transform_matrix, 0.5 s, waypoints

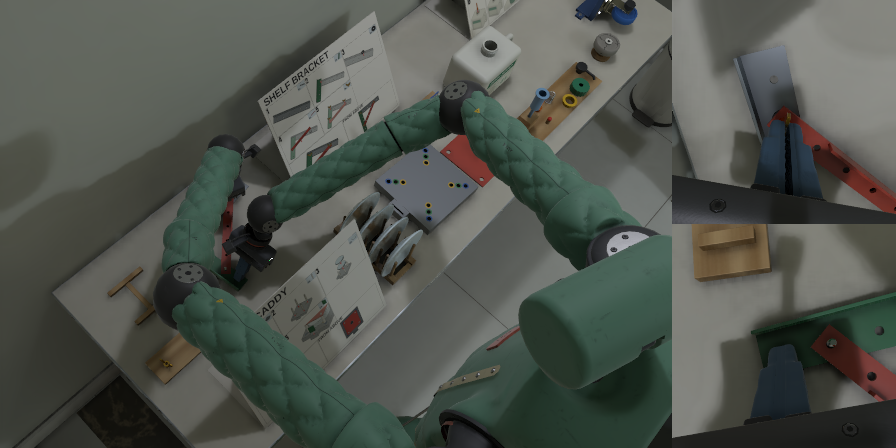R 716 41 20, -5 47 -88, 99 11 0, 0. L 896 -87 37, 3 -1 -100, -95 31 -3, 2. Base. Camera 202 462 1649, 24 -38 -89, -72 -69 10
right matrix: -0.095 0.994 -0.049 0.716 0.876 0.107 0.470 0.041 0.473 0.002 -0.881 0.020; gripper: 0.000
left matrix: -0.314 -0.949 0.032 0.896 -0.950 0.313 -0.012 -0.087 0.001 -0.034 -0.999 0.037; gripper: 0.002
base: 0.000 0.000 0.000

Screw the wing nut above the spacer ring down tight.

right matrix: -0.094 0.994 -0.051 0.716 0.877 0.107 0.468 0.041 0.471 -0.001 -0.882 0.019
left matrix: -0.991 -0.132 0.035 0.896 -0.132 0.991 -0.002 -0.087 -0.034 -0.007 -0.999 0.036; gripper: 0.000
